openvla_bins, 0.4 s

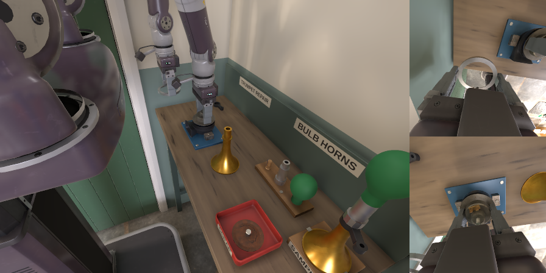R -3 -76 724, 0 77 63, 38 59 -72, 55. L -138 -191 776, 1 78 63, 36 59 -73, 87. Base. Camera 474, 0 -78 -63

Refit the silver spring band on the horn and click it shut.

128 132 132 128 128 128 123 128 128 128 128 128 128 206 128 128 128
